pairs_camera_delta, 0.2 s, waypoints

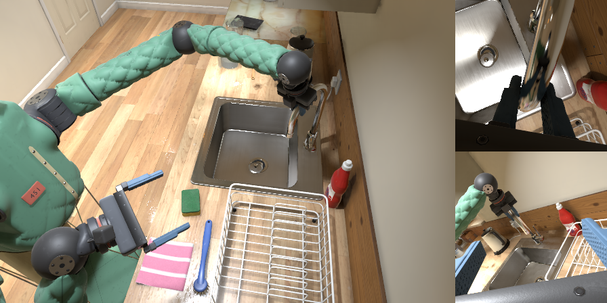R -117 100 608, 84 -37 40, 49 84 -23, 110. L 228 -136 970, 26 40 88, 72 52 -45, 23. Camera 1130, -1 -65 -76

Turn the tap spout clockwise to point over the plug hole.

R: position x=+0 y=+0 z=+0 | L: position x=-4 y=-3 z=+3 rotation rx=-0.4 ry=+1.4 rz=+1.4 grip=-23
